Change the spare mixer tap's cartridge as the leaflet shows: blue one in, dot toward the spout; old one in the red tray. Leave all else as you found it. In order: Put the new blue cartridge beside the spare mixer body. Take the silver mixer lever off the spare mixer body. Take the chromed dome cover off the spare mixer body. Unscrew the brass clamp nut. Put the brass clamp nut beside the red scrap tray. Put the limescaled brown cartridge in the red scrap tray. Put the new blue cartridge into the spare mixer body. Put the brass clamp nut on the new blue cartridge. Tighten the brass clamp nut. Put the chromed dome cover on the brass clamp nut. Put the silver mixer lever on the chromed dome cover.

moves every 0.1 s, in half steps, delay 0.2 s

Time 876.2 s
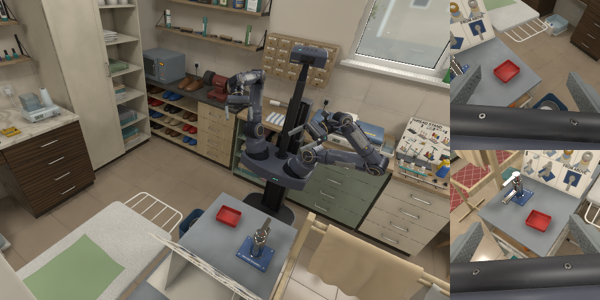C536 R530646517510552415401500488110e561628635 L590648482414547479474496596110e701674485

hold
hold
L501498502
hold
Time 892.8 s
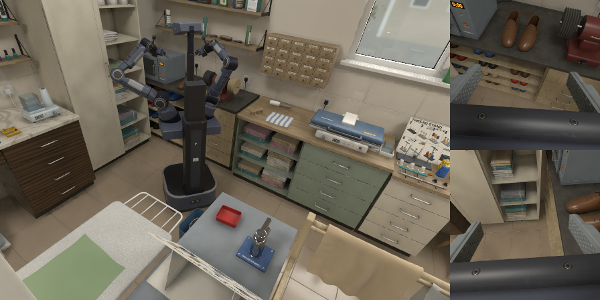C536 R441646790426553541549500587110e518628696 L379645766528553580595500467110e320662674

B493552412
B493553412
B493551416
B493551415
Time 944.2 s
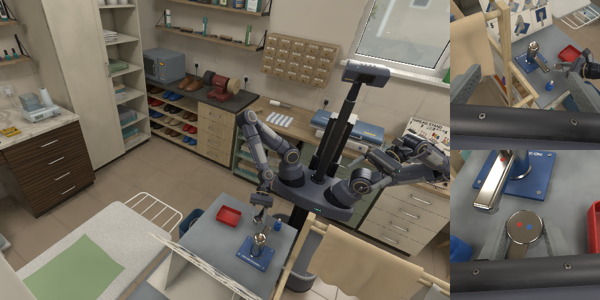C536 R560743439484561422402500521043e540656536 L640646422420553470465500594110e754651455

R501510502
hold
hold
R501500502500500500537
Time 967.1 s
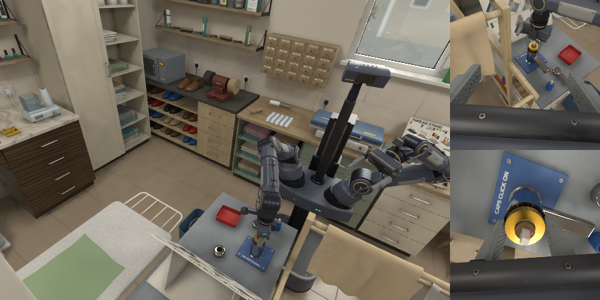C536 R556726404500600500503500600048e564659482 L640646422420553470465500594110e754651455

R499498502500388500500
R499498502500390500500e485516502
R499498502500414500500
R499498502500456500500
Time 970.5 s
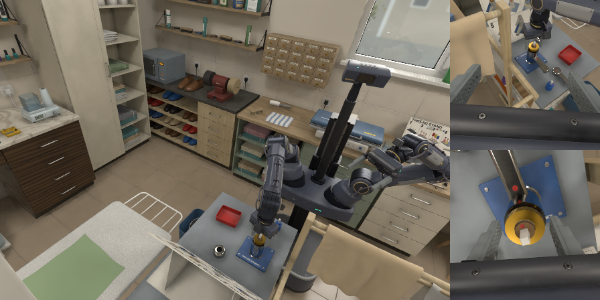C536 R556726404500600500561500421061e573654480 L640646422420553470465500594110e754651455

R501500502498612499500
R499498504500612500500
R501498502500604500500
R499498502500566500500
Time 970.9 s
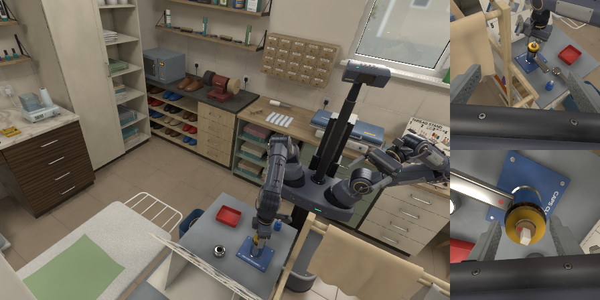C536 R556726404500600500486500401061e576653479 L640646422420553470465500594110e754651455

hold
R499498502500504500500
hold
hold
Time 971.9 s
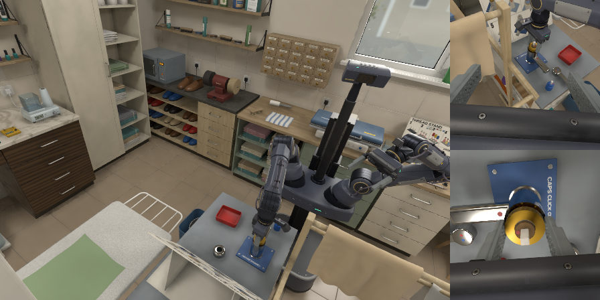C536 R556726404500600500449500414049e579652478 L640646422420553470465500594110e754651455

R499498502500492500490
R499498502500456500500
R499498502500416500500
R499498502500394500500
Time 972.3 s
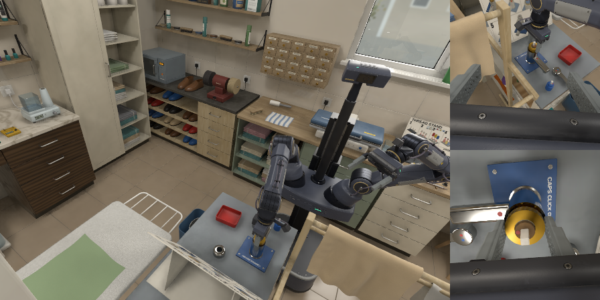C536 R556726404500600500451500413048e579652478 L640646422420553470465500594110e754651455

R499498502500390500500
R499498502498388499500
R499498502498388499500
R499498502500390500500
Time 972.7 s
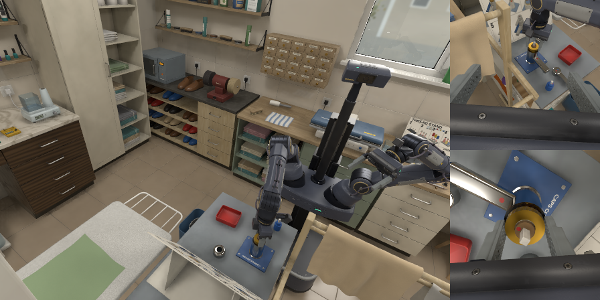C536 R556726404500600500515500401048e576653479 L640646422420553470465500594110e754651455

R499498502500390500500
R499498502498388499500
R499498504500390500500
R499498504500388500500e477512506
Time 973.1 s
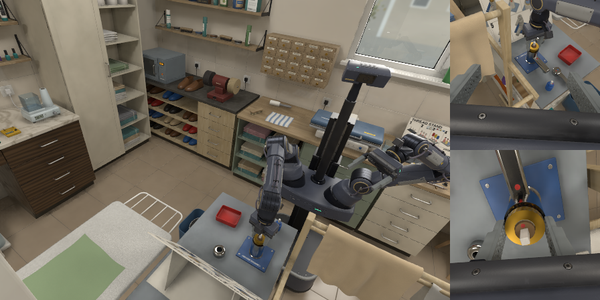C536 R556726404500600500581500442048e572654480 L640646422420553470465500594110e754651455

R499496504500388500500
R499496504500390500500
R499496504500388500500
R499496504500388500500
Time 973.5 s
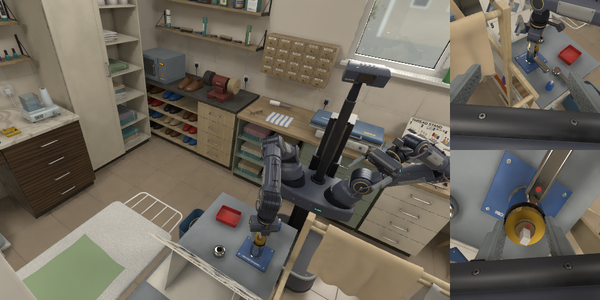C536 R556726404500600500599500516048e568656481 L640646422420553470465500594110e754651455

R499496504500388500500
R499498502500392500500
R499498502500388500500
R499498502500390500500
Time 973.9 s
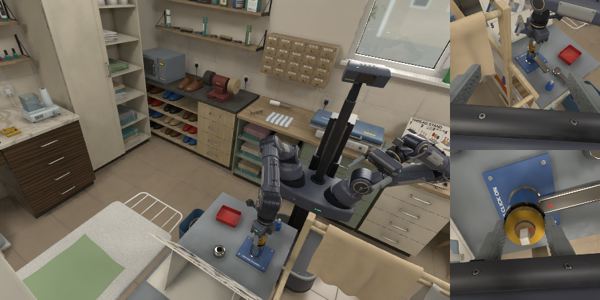C536 R556726404500600500558500581048e566658482 L640646422420553470465500594110e754651455

R499498504500388500500
R499498504500388500500
R499498504500390500500
R499498502500388500500e485518500
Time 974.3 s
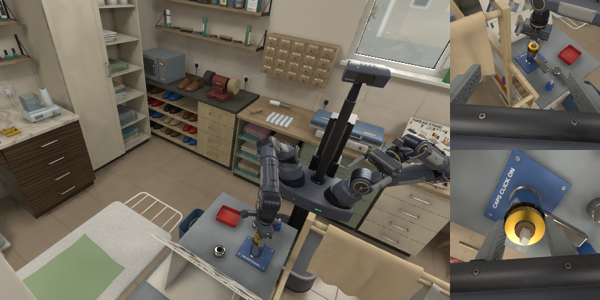C536 R556725404500600500493500600048e563660482 L640646422420553470465500594110e754651455

R499498502500396500500
R499498502500432500500
R499498502500472500500
hold
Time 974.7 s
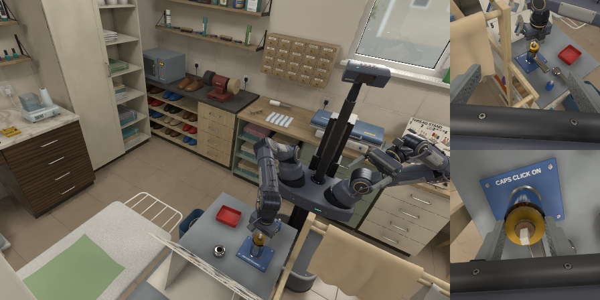C536 R556725404500600500419500559048e560662483 L640646422420553470465500594110e754651455

hold
R499498502500500500513
hold
hold
hold
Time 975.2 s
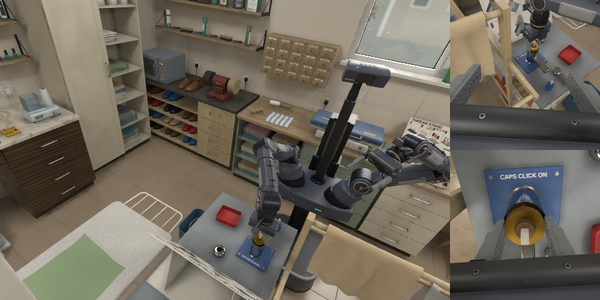C536 R556725404500600500412500548048e560663483 L640646422420553470465500594110e754651455

hold
hold
R501498502500508500500
R501498502500544500500
R501498502500584500500
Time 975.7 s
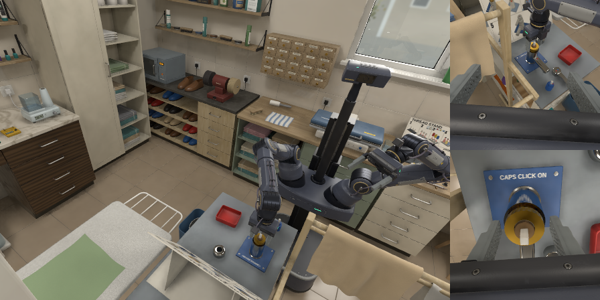C536 R556725404500600500413500549061e560663482 L640646422420553470465500594110e754651455

R499498502500606500500
R499498502500612500500
R499498504500612500500
R501498502500608500500
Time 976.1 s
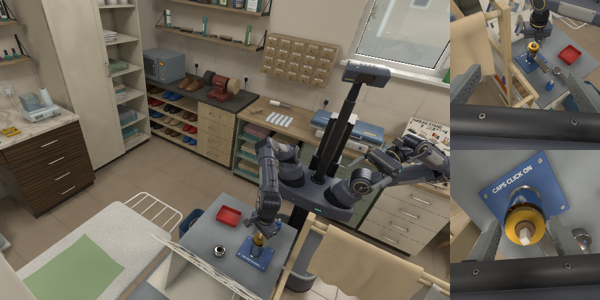C536 R556725404500600500455500589061e562661482 L640646422420553470465500594110e754651455

R499498502500612500500
R499498502500612500500e509496497
R501498502500612500500
R501500504500612500500
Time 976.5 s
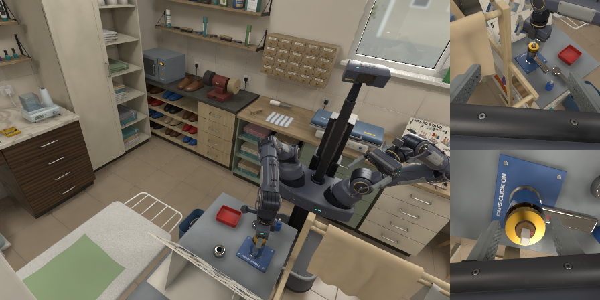C536 R556725404500600500531500595061e565659482 L640646422420553470465500594110e754651455

R501498502500610500500
R499498502500610500500
R499498502500612500500
R499498502500608500500
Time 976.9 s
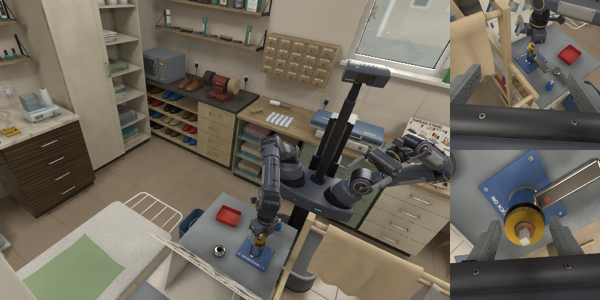C536 R556725404500600500590500544061e567657481 L640646422420553470465500594110e754651455

R499498502500608500500
R499498502500612500500
R501498504500612500500
R499498504500612500500
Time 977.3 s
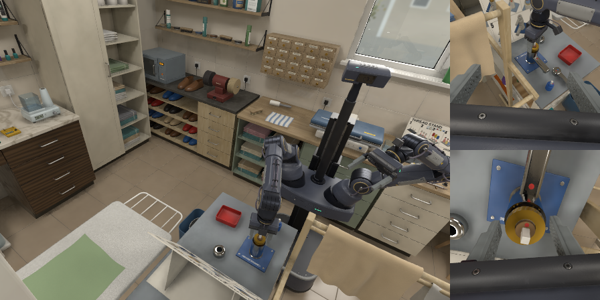C536 R556725404500600500595500469061e571655480 L640646422420553470465500594110e754651455

R499498502500610500500e509498497
R499500502500608500500
R501500502500610500500
R501500502500612500500
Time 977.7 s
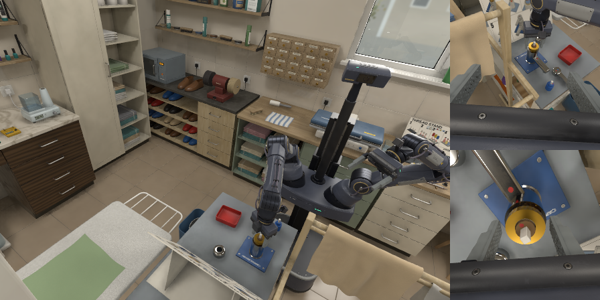C536 R556725404500600500553500415061e574654480 L640646422420553470465500594110e754651455

R501498502498614499500
R499498502498602499500
R499498502500566500500
R499498502500526500500
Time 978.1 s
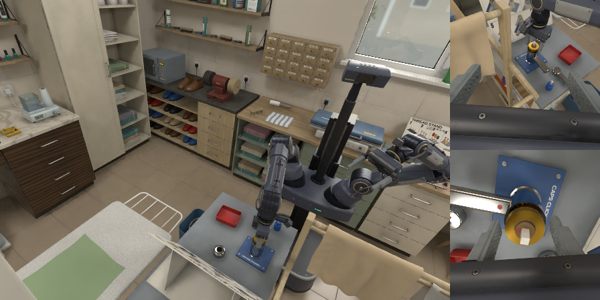C536 R556725404500600500467500406061e577653479 L640646422420553470465500594110e754651455

hold
hold
hold
hold
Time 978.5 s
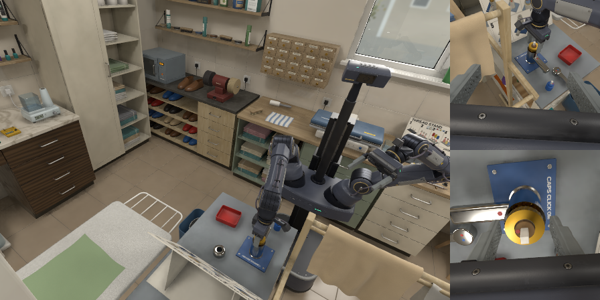C536 R556725404500600500449500414061e579652478 L640646422420553470465500594110e754651455

R501500502500500500460
R501500502500500500460
R499498502500500500460
R499498502500500500460
R499498504500500500490
R499498504500500500490
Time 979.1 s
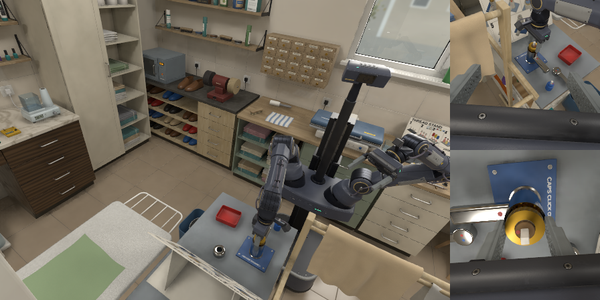C536 R556725404500600500449500414048e579652478 L640646422420553470465500594110e754651455

R499498504500476500490
R499498502500434500500
R499496502500402500500
R499496502500390500500
R499496502500388500500
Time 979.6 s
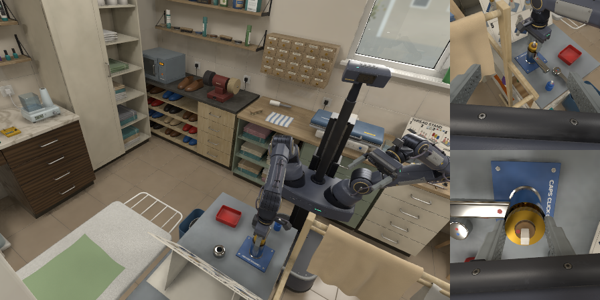C536 R556725404500600500467500406048e578652478 L640646422420553470465500594110e754651455

R499496502500390500500
R499496502500388500500
R499496502500388500500
R499496502500388500500
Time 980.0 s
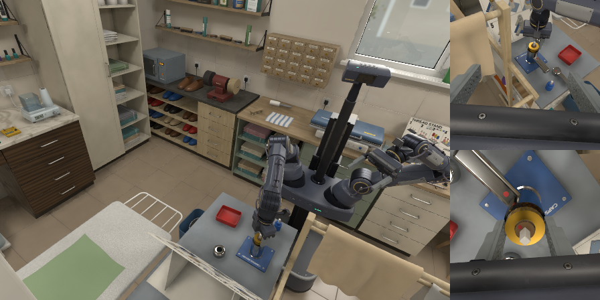C536 R556725404500600500543500410048e574653479 L640646422420553470465500594110e754651455

R499496502500388500500
R499494502500390500500
R499494502500390500500e480512504
R499494502498390499500
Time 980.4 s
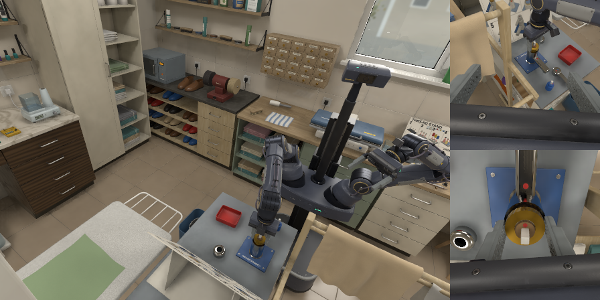C536 R556725404500600500591500459048e571655480 L640646422420553470465500594110e754651455

R499494502498388499500
R499494502500390500500
R499494502500390500500
R499494502500388500500
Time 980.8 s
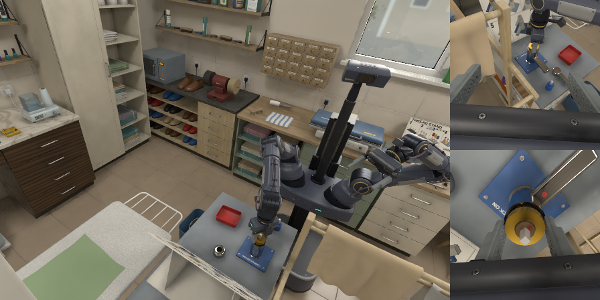C536 R556725404500600500589500545048e567657481 L640646422420553470465500594110e754651455

R499494502500390500500
R499492502500392500500
R499492502500388500500
R499492502500388500500
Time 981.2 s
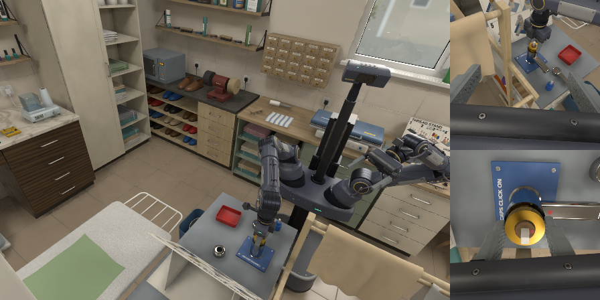C536 R556725404500600500532500595048e565659482 L640646422420553470465500594110e754651455

R499492502500390500500
R501494504500388500500e485516502
R501500504500388500500
R501500502500412500500
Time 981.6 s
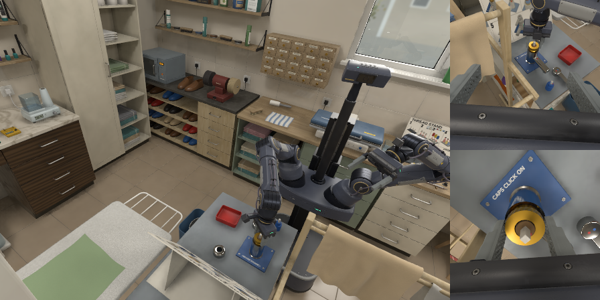C536 R556724404500600500455500590048e563660482 L640645422420553470465500594110e754651455

R499500502500454500500
hold
hold
R501498502
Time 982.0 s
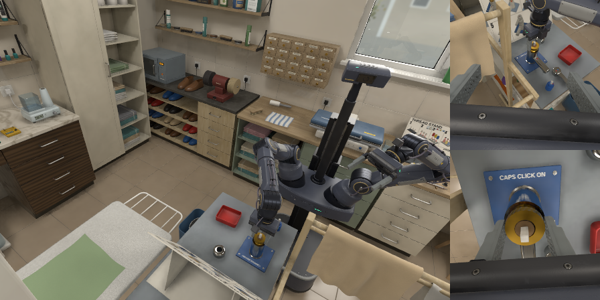C536 R556724404500600500413500549048e560663483 L640646422420553470465500594110e754651455

R501490502
R501476502
R501462502
R501454502
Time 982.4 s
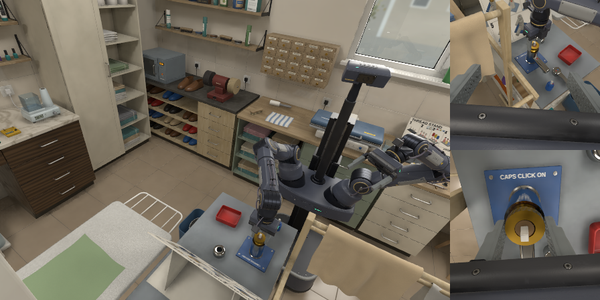C536 R556723404500600500413500549048e560662483 L640646422420553470465500594110e754651455

R499456504
R499462502
R499474502
hold
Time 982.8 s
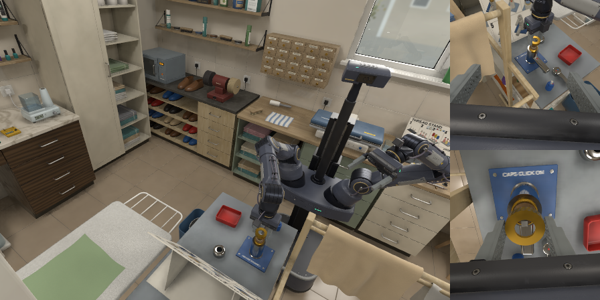C536 R556715404500600500413500549048e562660483 L640646422420553470465500594110e754651455

R499496504
hold
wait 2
R492498506500522500500
R484500510500544500500
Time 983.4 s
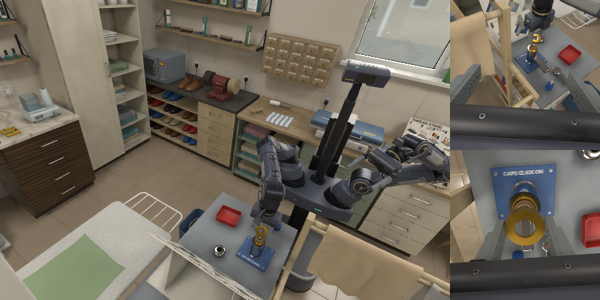C536 R556713404500600500413500549048e563660482 L640646422420553470465500594110e754651455

R477500514500560500500
R476500518500566500500
R473500519500576500500
R471502520500584500500
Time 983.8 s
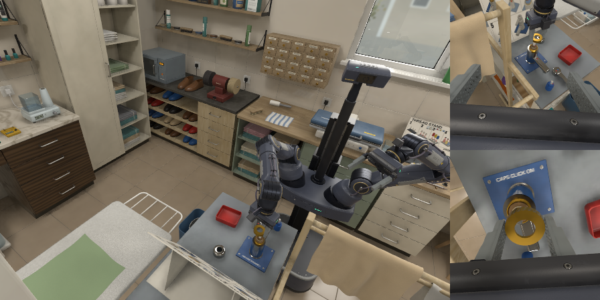C536 R554713406500600500428500569048e563659483 L640646422420553470465500594110e754651455

R469504520500590500500
R468506522500592500500
R468508522500594500500
R470510522500592500500e487498515
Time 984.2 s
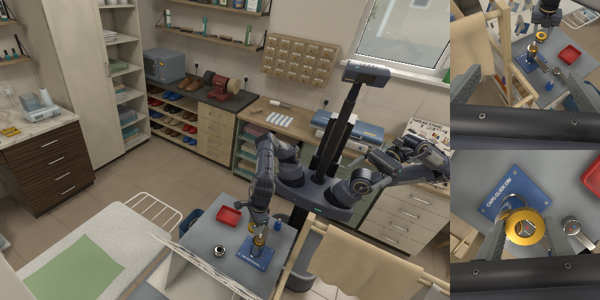C536 R548714409500600500478500598048e562657486 L640646422420553470465500594110e754651455

R471510520500592500500
R469514520500592500500
R471516519500590500500
R471520519500594500500
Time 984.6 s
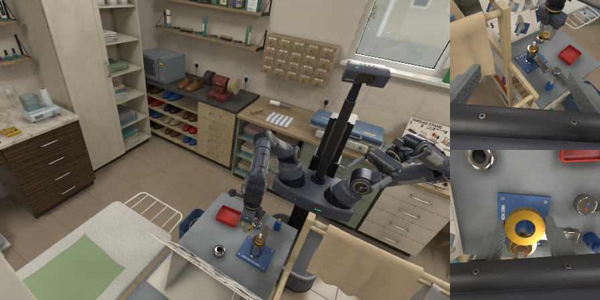C536 R541716413500600500543500590048e559656490 L640646422420553470465500594110e754651455

R473524519500594500500
R473528519500592500500
R476532518500590500500
R476538518500592500500
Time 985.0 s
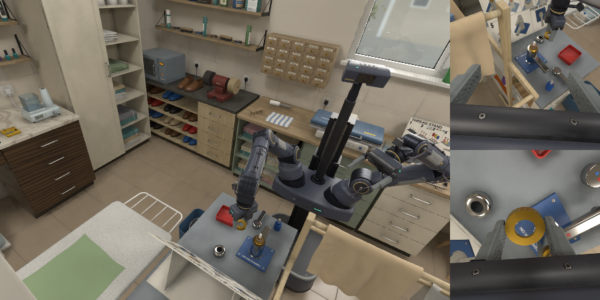C536 R535721417500600500590500544048e559655491 L640646422420553470465500594110e754651455

R478548516500594500500
R479556515500594500500
R484570512500590500500
R487580509500582500500
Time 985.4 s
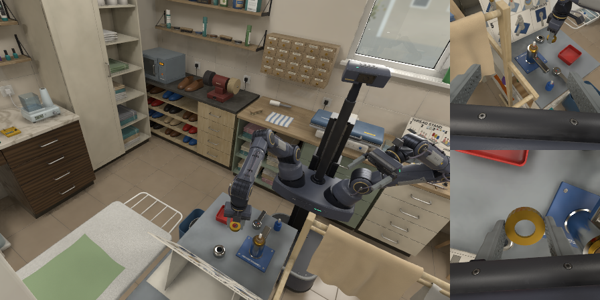C536 R530729420500600500598500481048e558655492 L640646422420553470465500594110e754651455

R494576507500562500500
R497564503499542502500
R501542502498520501500
R501528502
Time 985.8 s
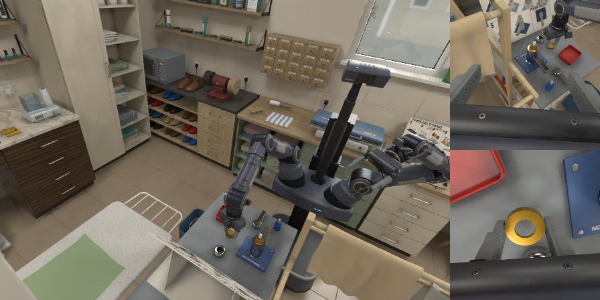C536 R527745422501600501572500431048e557659489 L640646422420553470465500594110e754651455

R499512502
R500502500500500500500
hold
hold
